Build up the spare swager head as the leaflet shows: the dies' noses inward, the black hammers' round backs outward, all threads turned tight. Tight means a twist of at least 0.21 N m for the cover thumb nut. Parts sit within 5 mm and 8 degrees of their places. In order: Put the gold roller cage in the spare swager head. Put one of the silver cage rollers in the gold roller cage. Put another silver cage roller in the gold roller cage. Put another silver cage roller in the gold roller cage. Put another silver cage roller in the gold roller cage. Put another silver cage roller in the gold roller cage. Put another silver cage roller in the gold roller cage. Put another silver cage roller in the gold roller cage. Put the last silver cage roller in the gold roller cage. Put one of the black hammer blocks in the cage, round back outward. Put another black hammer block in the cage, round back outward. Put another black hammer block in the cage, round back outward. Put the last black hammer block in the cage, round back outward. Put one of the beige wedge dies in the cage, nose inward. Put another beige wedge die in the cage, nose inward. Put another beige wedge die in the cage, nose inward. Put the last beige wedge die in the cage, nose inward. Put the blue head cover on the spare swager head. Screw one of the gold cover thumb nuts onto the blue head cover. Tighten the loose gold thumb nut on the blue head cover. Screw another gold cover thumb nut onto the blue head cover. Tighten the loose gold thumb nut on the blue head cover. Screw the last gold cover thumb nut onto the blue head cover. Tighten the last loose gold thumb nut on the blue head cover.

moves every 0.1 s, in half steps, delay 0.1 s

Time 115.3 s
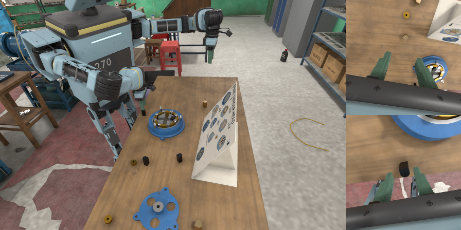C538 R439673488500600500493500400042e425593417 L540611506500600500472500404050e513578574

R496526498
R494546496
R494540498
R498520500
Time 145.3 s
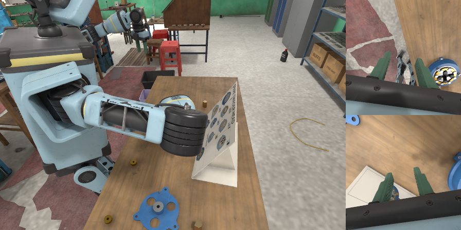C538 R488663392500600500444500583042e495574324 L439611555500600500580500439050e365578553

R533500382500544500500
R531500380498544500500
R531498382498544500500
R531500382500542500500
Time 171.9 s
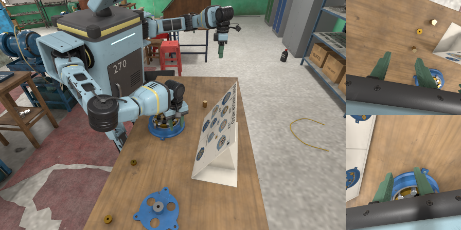C538 R489660423500600500407500463042e432594373 L557612522499600500489500401050e517578584

hold
hold
hold
hold
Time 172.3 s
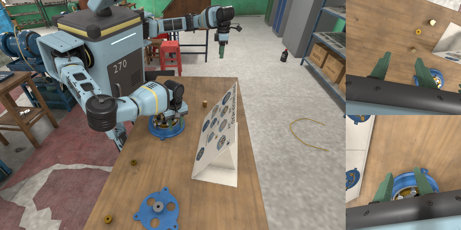C538 R489660423500600500407500464042e431594374 L557611521500600500489500401050e519578583

hold
R494486480500500500508 L492522494500508500492
R486470458500502500500 L482548488500518500500
R477456434500504500500 L472572480500526500500
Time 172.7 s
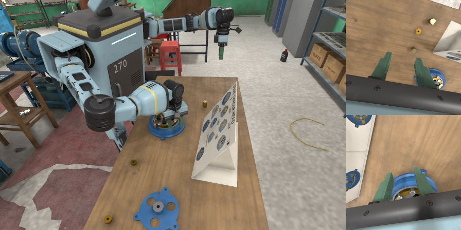C538 R488658420500600500407500464049e430593373 L556615520499600500485500401043e518579583

R473446420 L468590474500528500500
R471438412500504500500 L464600472500530500500
R471438410 L464602472500532500500
R471438410500504502500 L464600472500534500500
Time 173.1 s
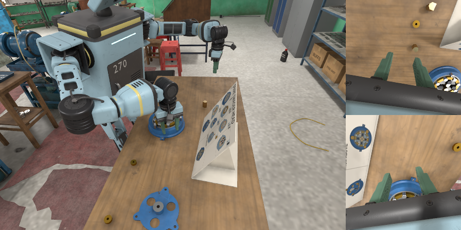C538 R482646403500600500406500467050e418586364 L549635515499600500463500407042e517586584

R471438412 L464600472498532500500e496532492
R471438410500504500500 L462602472498532500500
R471438410498504500500 L464598474500532498500
R469440410 L466590476500532498500
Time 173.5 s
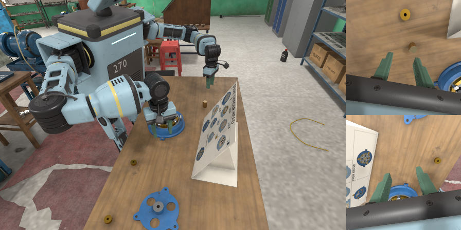C538 R475632383500600500405500469050e405579358 L541657509499600500441500419042e516594581

R471438412500504502500e454468488 L472578478500530500500
R471438410 L478560484500526500500
R471440412500504500500 L486540490500518500500
R475448426 L492520494498510500500
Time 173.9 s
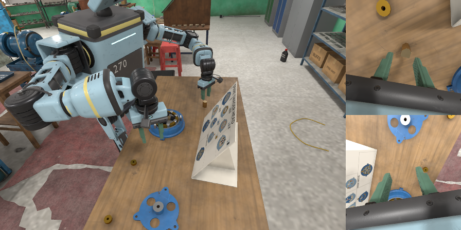C538 R469619364500600500404500471050e395573355 L535672505500600500426500433042e516601577

R482460444 L498506498
R490478470
R498494490
R500500498
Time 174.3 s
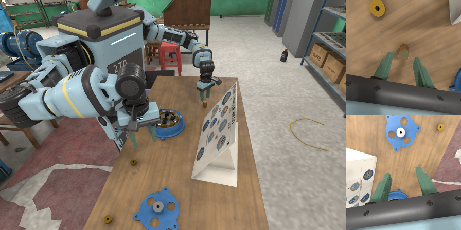C538 R465611354500600501404500472050e390570355 L535673504500600500424500435042e515603577

hold
L500502500
L500518500502496500500
L498532498502494500500
L498528498
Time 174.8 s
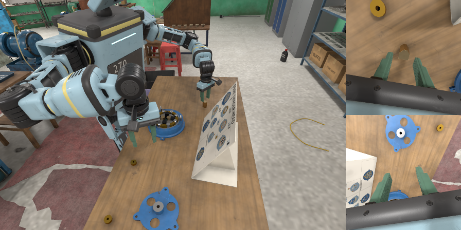C538 R465611354500600500404500472050e390570355 L535675504500600500425500434042e515603576

L500516500
hold
L500502500
L500500500500500500460
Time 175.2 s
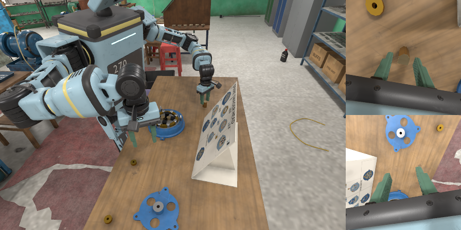C538 R465611354500600500404500472050e390570355 L534679504500600500426500433042e515605575

L500500500500500500460
L500500500500500500460
hold
hold
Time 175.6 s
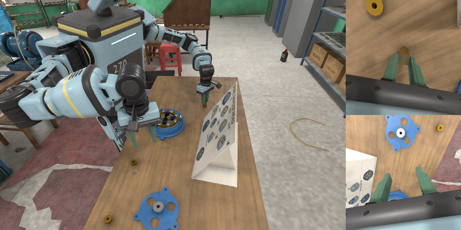C538 R465611354500600500404500472050e390570355 L534679504500600500426500433022e515605575

hold
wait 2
L500482500
L500460500
L500430500e510466510
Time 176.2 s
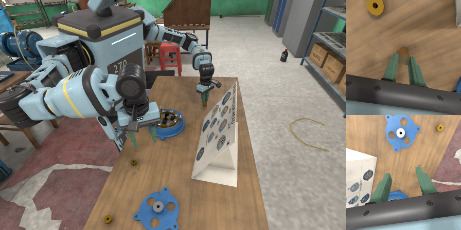C538 R465612354500600500404500472050e390570355 L534677504500600500426500433021e515605576

L496408498500502500500
L472406482500512500500
L442420465500524500500
L412454447502534500500
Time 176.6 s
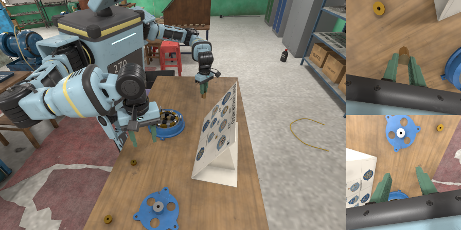C538 R465611354500600500404500472050e390570355 L530658502500600500422500438021e517598577

L393482433502538500500
L387498429500540500500
L387500429500540500500e509520414
L387500431500538500500e505520404
